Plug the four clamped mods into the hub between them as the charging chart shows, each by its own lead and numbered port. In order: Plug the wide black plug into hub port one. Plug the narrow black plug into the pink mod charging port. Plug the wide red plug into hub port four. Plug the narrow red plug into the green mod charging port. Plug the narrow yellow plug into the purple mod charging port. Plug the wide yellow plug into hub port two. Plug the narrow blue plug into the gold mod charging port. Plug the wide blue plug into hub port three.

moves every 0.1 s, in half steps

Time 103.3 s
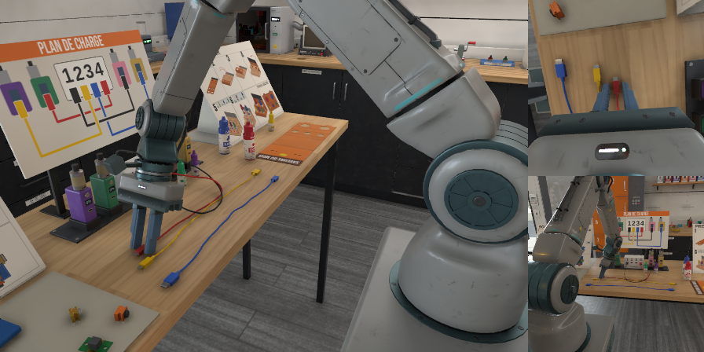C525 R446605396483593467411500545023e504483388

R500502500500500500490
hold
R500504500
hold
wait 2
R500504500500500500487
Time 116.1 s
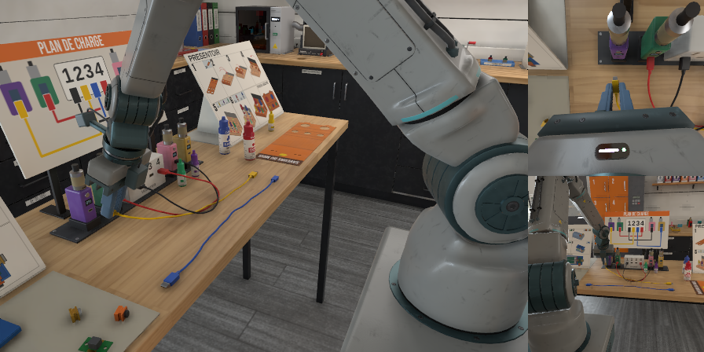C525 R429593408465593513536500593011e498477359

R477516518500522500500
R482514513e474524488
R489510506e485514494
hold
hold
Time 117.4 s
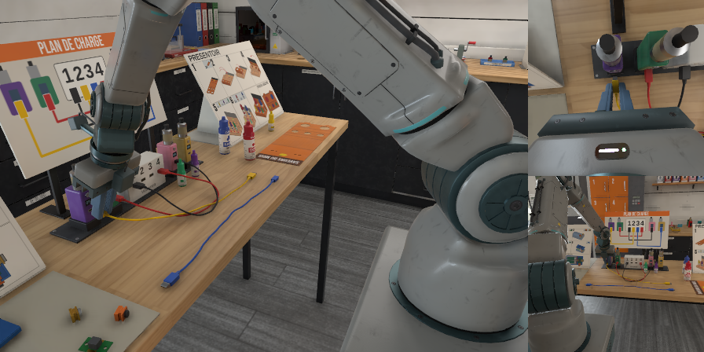C525 R423595411466593515542500591011e492484357

R483500507
R483500509500502502500
R479500509
R477500510
R479500509
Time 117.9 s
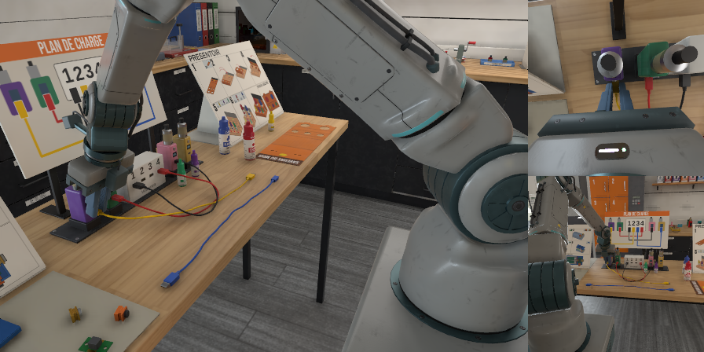C525 R420596413467593515543501590011e489486357

R487498506
R492500503
R500500500
R502500500
R504498497
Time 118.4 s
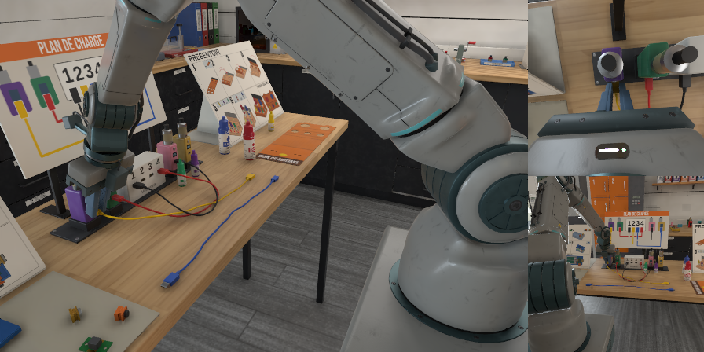C525 R420596413466593515543501590011e490485357

hold
hold
R504498499
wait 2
R504498497500500498511
hold
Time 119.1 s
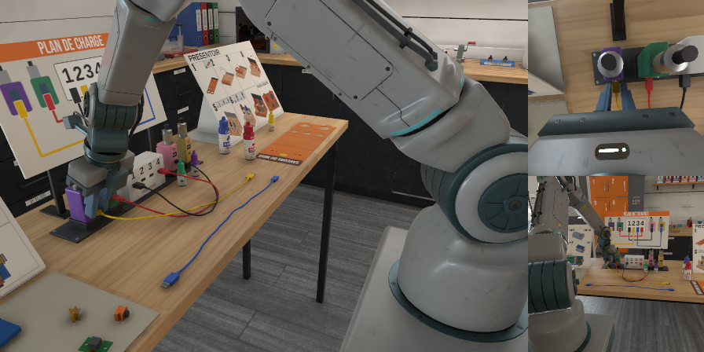C525 R420596412466593516543500590023e490485357

hold
R502500500
R502494500
R504482499
R511472502500502500500
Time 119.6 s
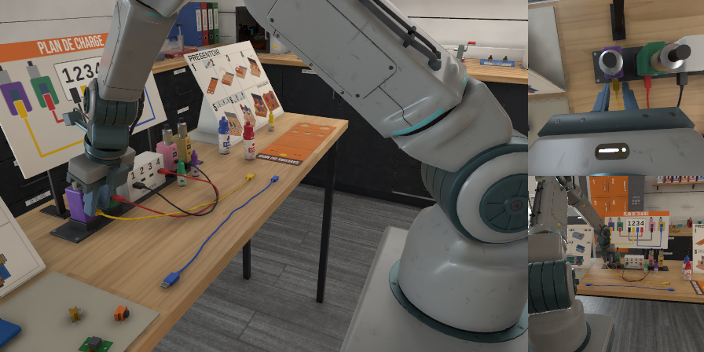C525 R421593412466593516543500590022e491484357

R522472509500508500500
R537480527500518500506
R552490546500532500500
R565498563500542500500
R573502567500546500500e499502496
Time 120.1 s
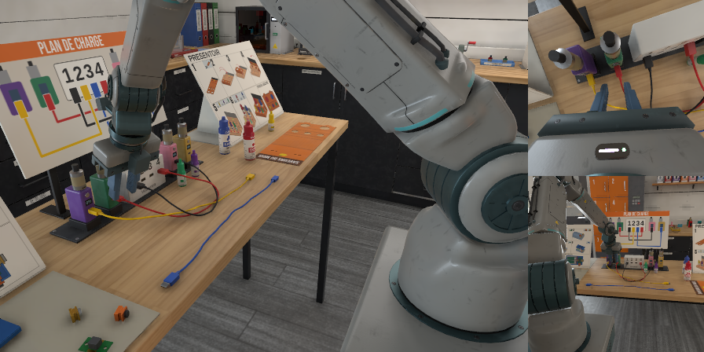C525 R433590422471593523563501577028e494481356

R578502571500548500500e496506499
R578502573500548500500e492510501
R579502575500548500500
R578500573502548500500
R580500570502550500500
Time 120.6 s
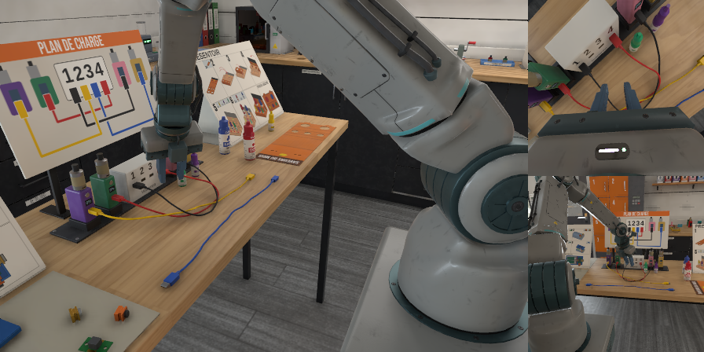C525 R453590441483593533590501544028e492483357

R580502570500550498500
R580502572500548500500
R580502572500548500500e475534522
R580500570500548500500e474538524
R578500569500548498500e474540530
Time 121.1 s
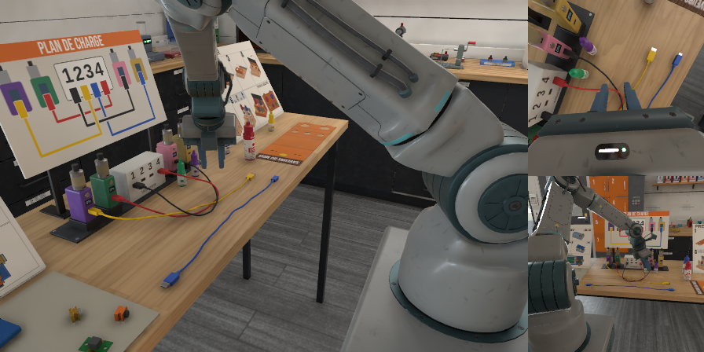C525 R473591459498593537600501502028e487490362

R578500569502548498500
R575502565502546500500
R565504554500540500500
R554510544500532500500
R535514531500522500500
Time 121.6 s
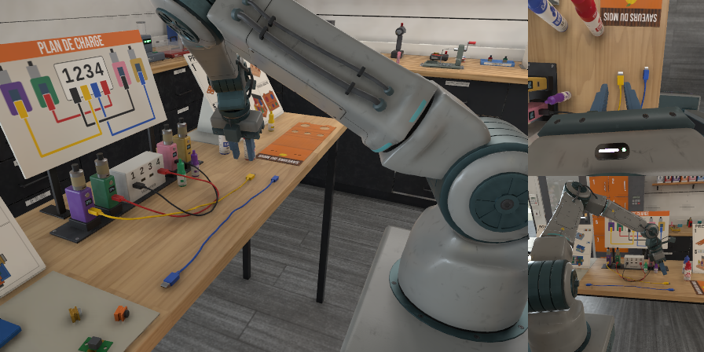C525 R490592473512593535595500468028e484499372

R516518514
R505516503
hold
hold
hold
R502512498500504500500
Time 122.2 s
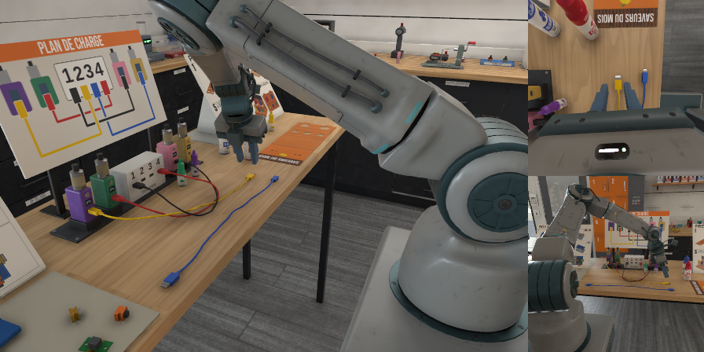C525 R491595474513593535594500465028e483501375

R503526495502508500500
R505544495502508500500
R504552497500504500500e487534508
R502544500e489530510
R500530500e493520505
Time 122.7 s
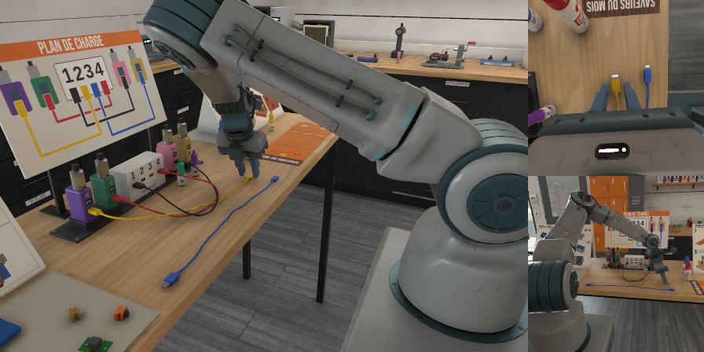C525 R492605473514593534592500461028e480508376

R500512498500500500500e498506502
Re500502502
hold
R500502500500500500489
hold
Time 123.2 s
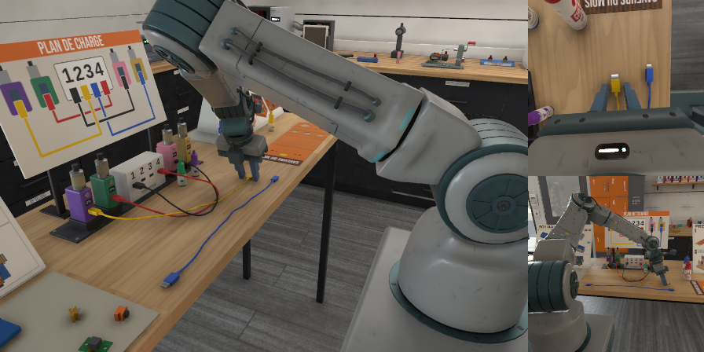C525 R492606473514593535592500461019e480509377

hold
hold
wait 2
R500504500500500500483
hold
hold
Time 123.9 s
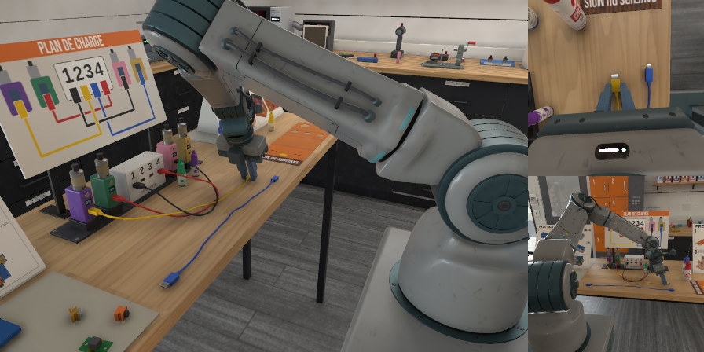C525 R492606473515593535592500461015e480509376

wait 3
R498492500
R498480498500498500500
R494470491500490500500
R489468480500478500500
R481468467500464500500
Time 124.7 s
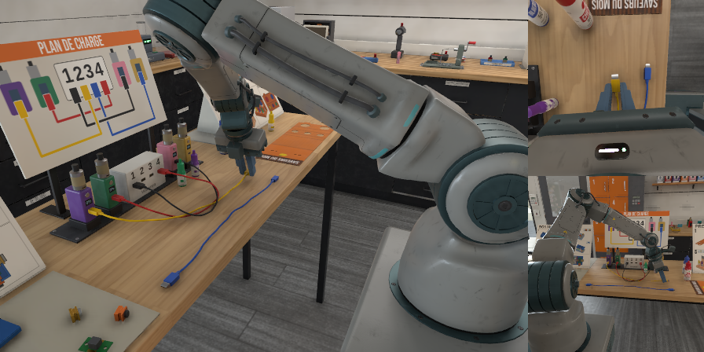C525 R491601471512593536595500468015e482503374

R473470458500452500500
R468472452500446500500
R462474453498446500500
R457478456498444500500
R451484457500444500500
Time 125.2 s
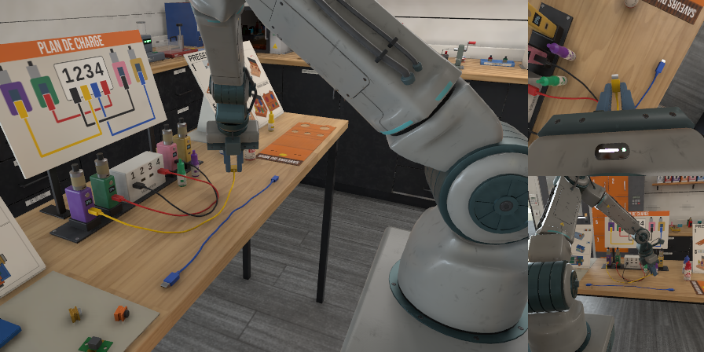C525 R482594460495593537599500513015e494485370

R445486458500444500500
R441488459498444500500e533468507
R437492463498444500500e528476512
R436496464500446500500e525482518
R430500467500446500500e520490521
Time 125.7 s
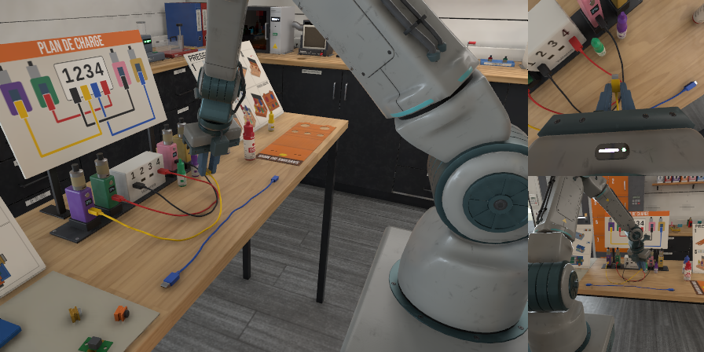C525 R467592450478593530581500559015e503476373

R426502467500446500500e512500522
R425506471498448500500e502508524
R427508475498452500500e496514525
R435512484498462500500e487520522
R444516493500472500500e485524519
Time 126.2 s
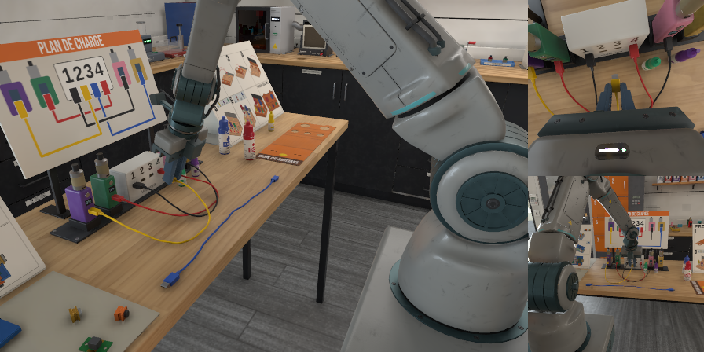C525 R448593443468593518549500587015e502479378

R461514498500484502500e484520515
R476512504
hold
R496502503500500500500
hold
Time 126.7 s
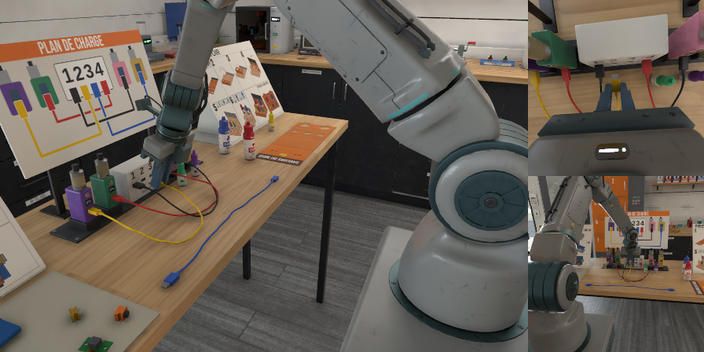C525 R442596444466593515543501590015e500482381

hold
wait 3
R493500505
R485500510502498502500
R481500511
R483498511
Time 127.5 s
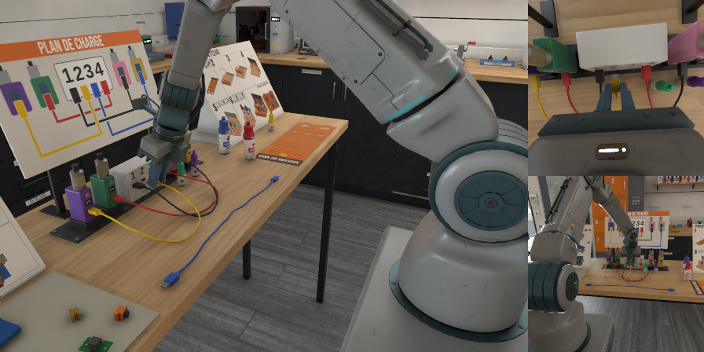C525 R440596445465592516542500591015e499484381

R485498506
R485500506
R483500507
R481500509
R478500512
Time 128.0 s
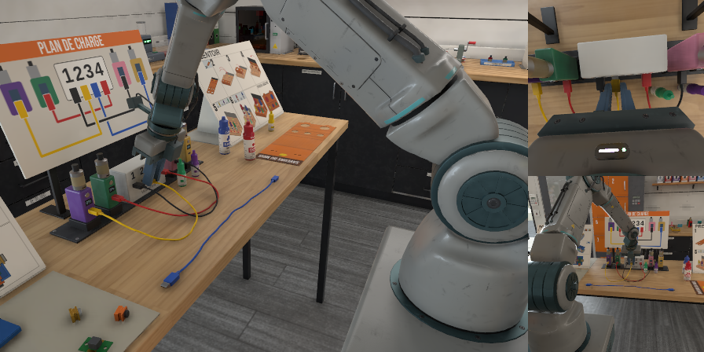C525 R437595446466593515542501591015e496486381

R478500512
R481500509503502504500
hold
R493500505
R498500502
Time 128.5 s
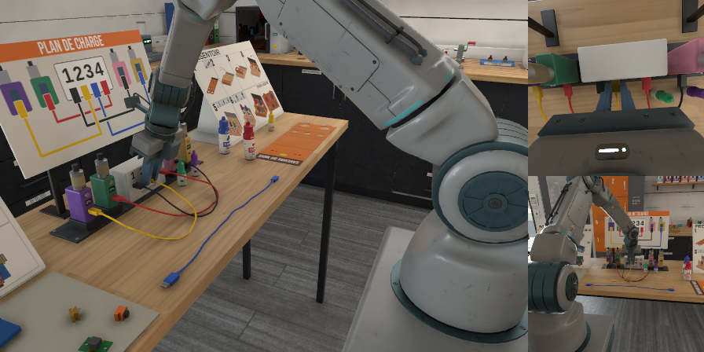C525 R436595447466593515542501591015e496487381

R502500500
R504500499
hold
hold
hold
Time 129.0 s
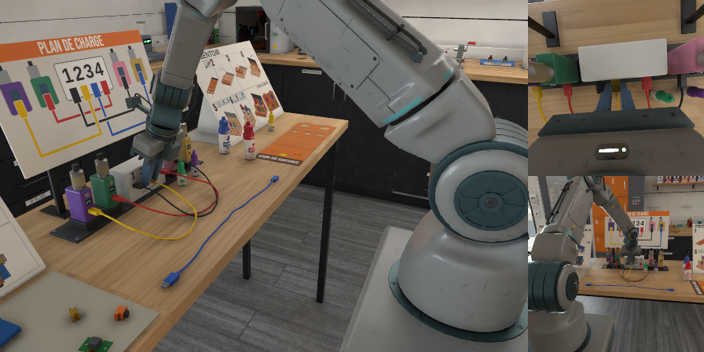C525 R436595447465592516542500591015e497486382

R502500500500500500510
R502500500500500500504
R501492496
R505480495
R512472500500504500500
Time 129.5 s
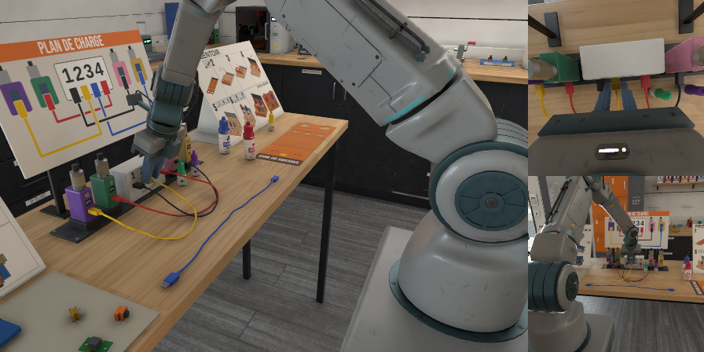C525 R437593447465592516543500590019e498485381

R523472504500510500500
R540480512500522500505
R560490521500536498500
R573498529500548498500
R580502534500554500500
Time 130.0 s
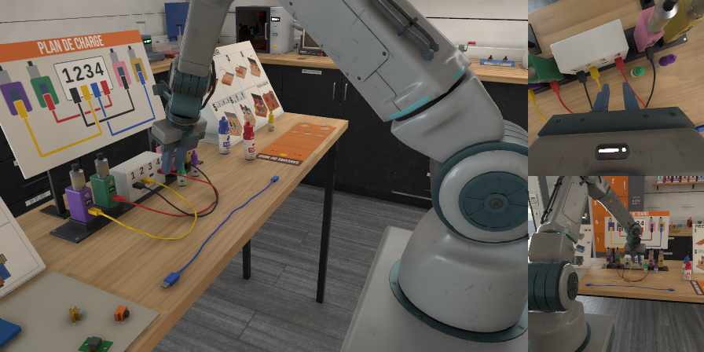C525 R451590451471592525566500575024e500480377

R585502535500556500500e492500477
R589500537500558500500
R588502533500558500500
R588502533500556500500
R588502533500556498500
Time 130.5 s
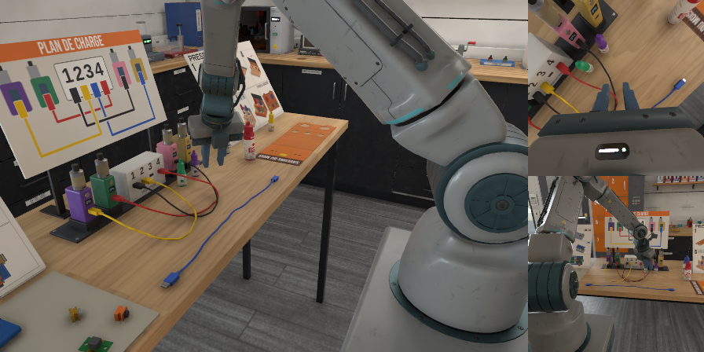C525 R473590460486592536594501533024e498481373

R586502533500556498500
R588502531500556498500
R590502532500556500500
R588500531500556500500e468538503
R584500529500554500500
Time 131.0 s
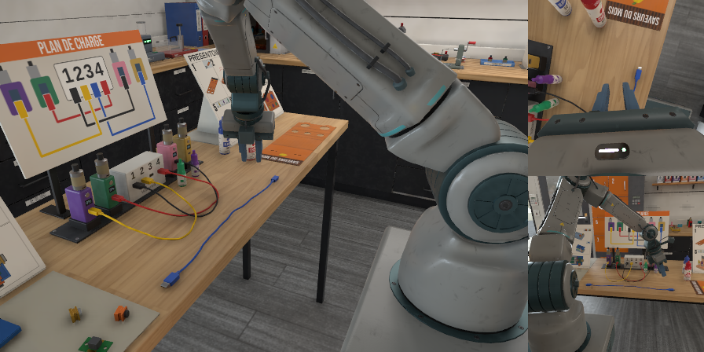C525 R496591468505593537599501484024e491488372

R571504525500548498500
R560508521500538500500
R541514514500526500500
R523520506500514500500
R506518501
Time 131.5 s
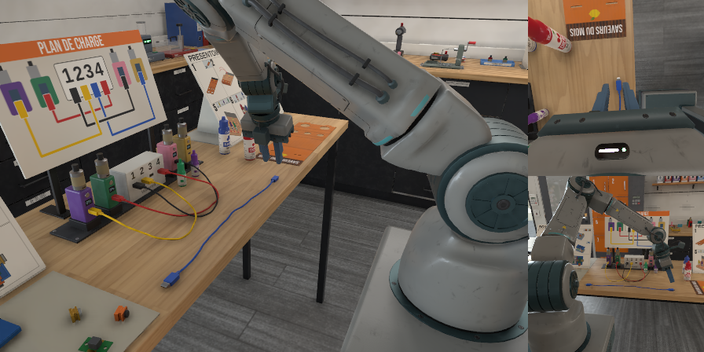C525 R507594472515593534592500460024e487495376

R502510500
hold
R500500500
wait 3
R502512500500504500500
R504528497500506500500
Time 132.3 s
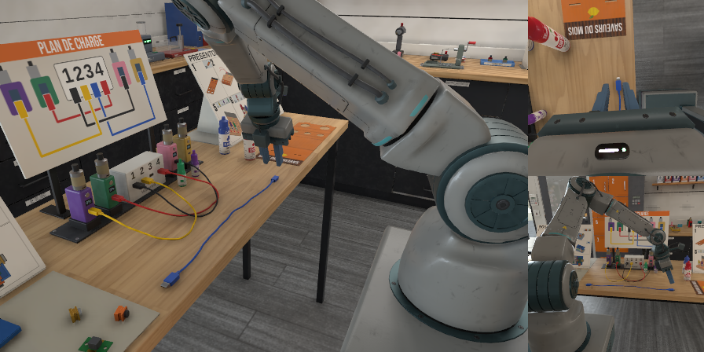C525 R507595472515593534591500459024e487496377

R506544497500506500500
R506550497
R502544498500502500500
R500528498
R500512500
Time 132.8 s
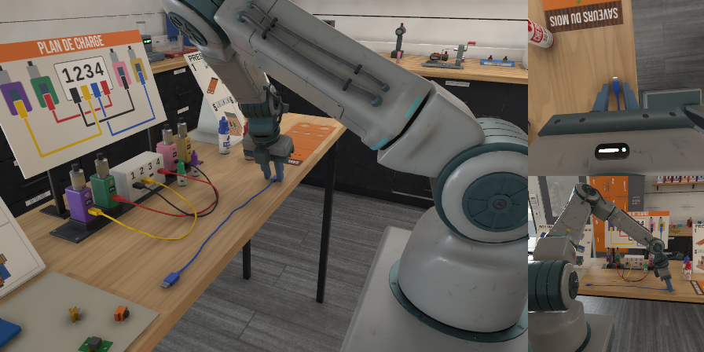C525 R508606471516593534590500456024e485501380

R500504500
hold
R500502500500500500489
hold
R500504500
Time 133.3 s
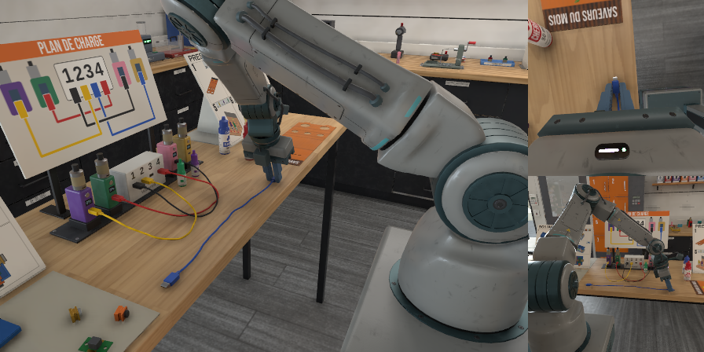C525 R508606471516593534590500456013e485501381

hold
hold
hold
R500504502500500500487
hold
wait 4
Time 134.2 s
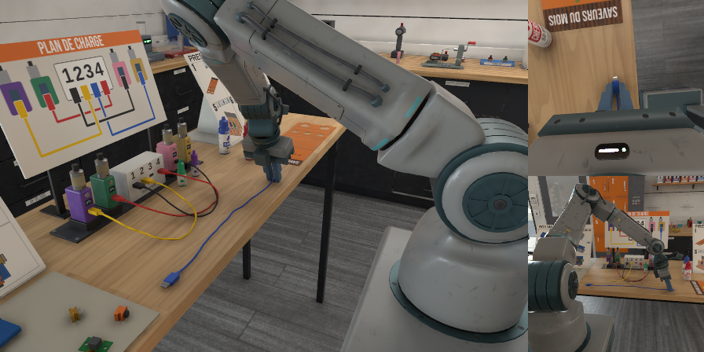C525 R508606471516593534590500456011e485501381

R498492500
R496480501500496500500e500494490
R488470504500488500500
R479470507500478500500
R466470514500464500500
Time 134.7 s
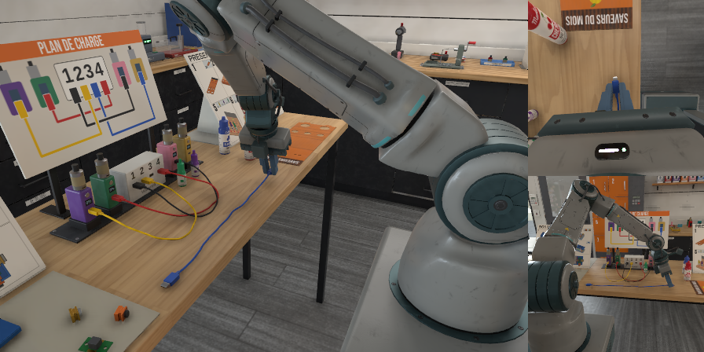C525 R504601472513593535594500466011e486498379

R456470515500452500500
R448470516500446500500
R444474517500444500500
R444480517500444500500
R446482517500442500500
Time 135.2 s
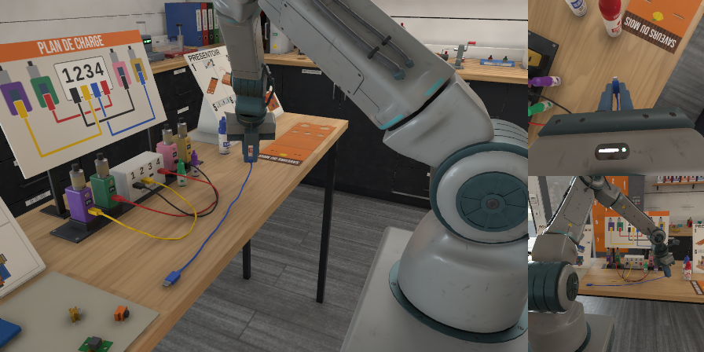C525 R491594476495593537599500514011e496488383

R444484517500442500500e538480533
R446488515498444500500e532488535
R445492513498444500500e530494538
R446494515500442502500e529498540
R446498515500442502500e525508543
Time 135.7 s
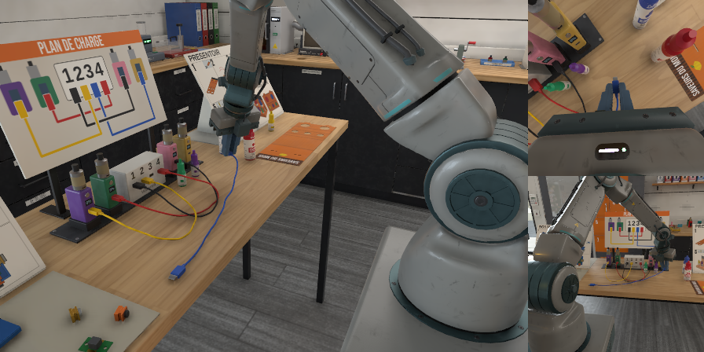C525 R477591480477593530580500561011e505485392

R445502513500444500500e521514543
R449506510498446500500e517520542
R451508510498448500500
R455512511500458500500
R459516513500470500500
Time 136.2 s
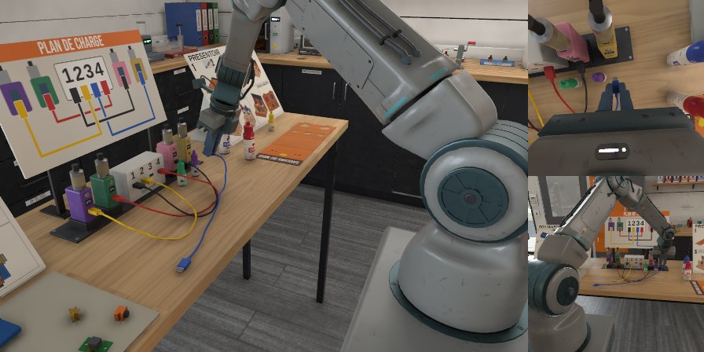C525 R464593483467593517547500588011e508490403

R467516511500484502500
R479512509500494502500
R488506504
hold
hold
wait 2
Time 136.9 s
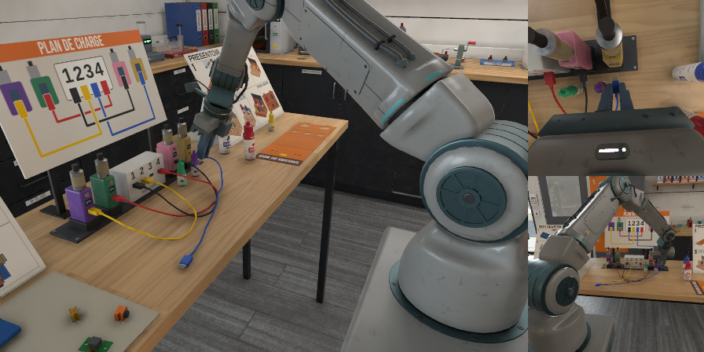C525 R460596485466593516543500590011e507495406

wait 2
R491498506
R481498511500498498500
R478498514
R479500509500500500500
R481500509
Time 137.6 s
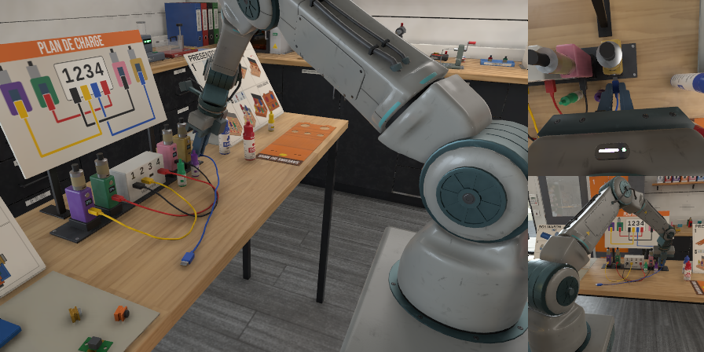C525 R456595487466593515542500591011e505498406

R481500509
R479500509
R476500512
R478500512
R485500508
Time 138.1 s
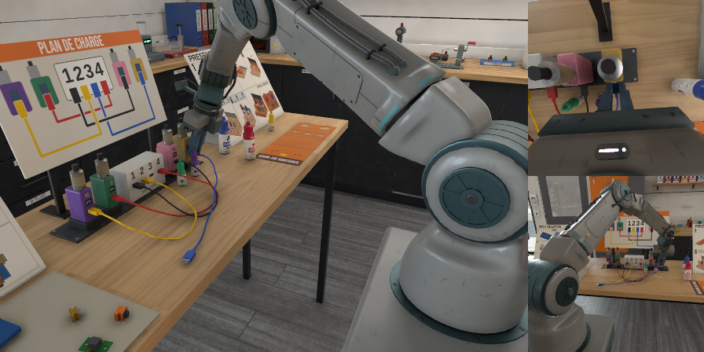C525 R454595488468594514542501591011e503501407

R493500505
R498500502
R500500500
R502500500
R502500500
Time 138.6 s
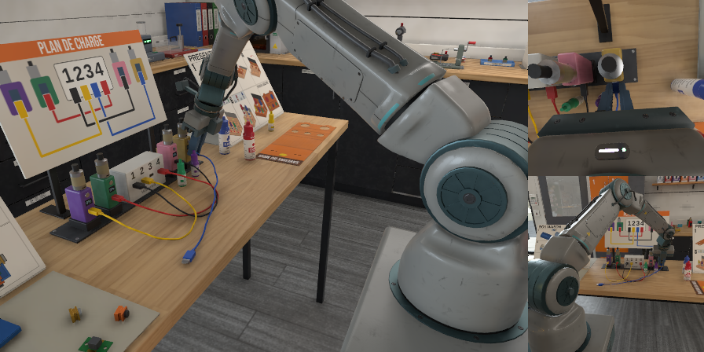C525 R454595488466593516542500591011e504499407

hold
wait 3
R504500499
hold
hold
R504500499500500498510
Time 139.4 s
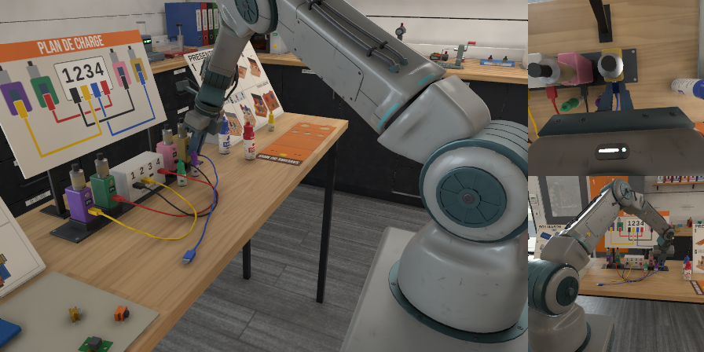C525 R454595488466593516542500591011e504499407

R504500499500500498503
R502492498
R504480497
R506466497
R508454497
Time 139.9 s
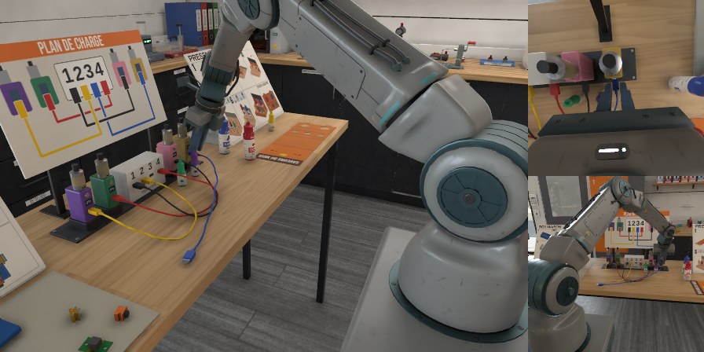C525 R456592487466593516542500591014e505497406

R506454489500496500514
R506466475500488500500
R505482453500476500500
R505494432500464500500e517462477
R507500414498456500500
